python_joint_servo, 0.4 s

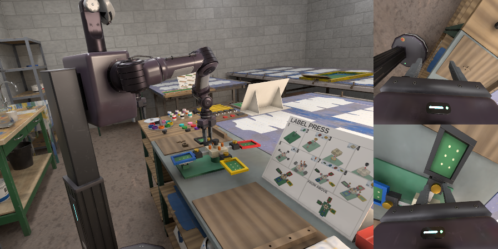R joints 96 13 -127 75 -57 14 -120, 546 -100 103, 0 0 -100, 100 7 0, 33. L joints 124 70 -132 130 -76 2 59, 356 289 211, 0 0 -100, 100 5 0, 70. Torso joints 812. Base. Camera -350 -961 575, 63 72 -29, 73 -67 -9
right.servo_j([1.680, 0.235, -2.218, 1.305, -0.988, 0.250, -2.094])
right.gripper.move(0.033)
left.servo_j([2.159, 1.221, -2.297, 2.264, -1.321, 0.039, 1.030])
left.gripper.move(0.070)
torso.move(0.812)
base.move(0.000, 0.000, 0.000)

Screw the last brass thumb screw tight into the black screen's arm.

right.servo_j([1.739, 0.195, -2.327, 1.325, -0.893, 0.322, -2.639])
right.gripper.move(0.013)
left.servo_j([2.160, 1.221, -2.296, 2.264, -1.322, 0.040, 1.031])
